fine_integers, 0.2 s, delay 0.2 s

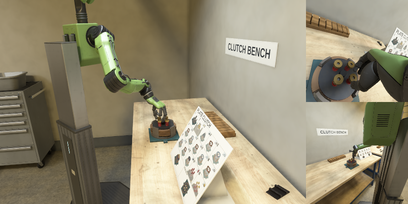R 242 -420 128, 0 1 -100, 24 -97 -1, 26, tips 14 26 124, 24 67 125, 6 68 125, -10 40 66. Base. Camera -658 -1279 646, 67 67 -32, 70 -71 -5
24210,-41959,12752,-31061,-3777,-90,2645,1439,2609,12444,2367,6731,12538,577,6777,12507,-993,3995,6580,0,0,0

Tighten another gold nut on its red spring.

24003,-41891,11178,-30858,-3758,42,2685,1455,2617,12445,2403,6718,12537,579,6824,12505,-991,3995,6590,-17,-1,-1
